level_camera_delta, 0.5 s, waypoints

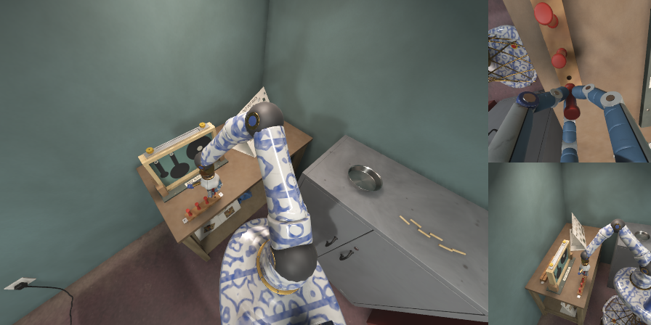R -159 748 409, 0 100 1, 7 -1 100, 7, tips 0 -10 145, 11 6 145, -11 6 145. Base. Camera 834, 0 78 63, 100 0 0

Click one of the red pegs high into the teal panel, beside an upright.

R435440519558484528511t500522485i472484478m528484478 B500500500
